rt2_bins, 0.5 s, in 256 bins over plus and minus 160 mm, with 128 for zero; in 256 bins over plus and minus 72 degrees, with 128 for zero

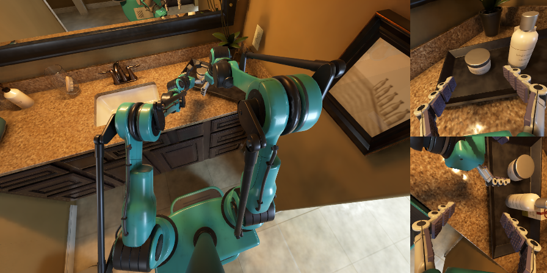R 638 -240 1045, 37 1 -93, 53 -82 20, 97. L 799 -208 989, 67 -58 -46, -65 -76 0, 100. Camera 37 -21 1662, 45 -15 -88, -31 -95 0

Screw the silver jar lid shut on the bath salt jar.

0 128 128 128 128 128 128 42 124 132 132 128 128 128 35
